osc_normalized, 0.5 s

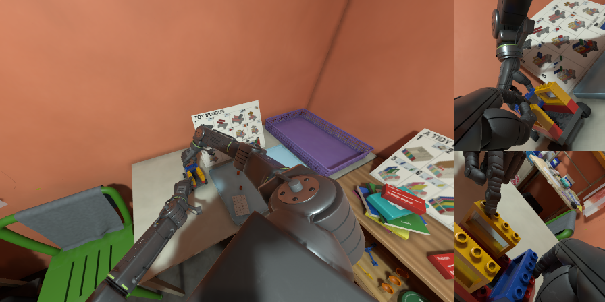R 589 -337 818, 9 -1 -100, 31 95 2, 16, tips 12 19 104, 12 56 105, 5 38 52, -9 36 47, -18 35 43. L 482 -245 823, 33 -35 -88, -61 64 -48, 0, tips 28 -66 79, 24 -92 102, 4 -34 54, -8 -32 49, -18 -31 46. Base. Head -50 44. Camera 102 -63 1427, 47 -55 -69, -76 -65 0

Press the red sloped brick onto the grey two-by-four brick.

[0.005, -0.002, 0.048, 0.000, 0.000, 0.000, 0.99, 0.000, 0.000, 0.000, 0.000, 0.000, 0.000, 0.000, 0.000, 0.000, 0.000, 0.000, 0.000, 0.000, 0.000, 0.000, 0.002, -0.001, -0.001, 0.000, 0.000, 0.000, 1.00, 0.000, 0.000, 0.000, 0.000, -0.006, -0.001, 0.000, 0.000, 0.000, 0.000, 0.000, 0.000, 0.000, 0.000, 0.000, 0.000, 0.000, 0.000, 0.000, 0.000]
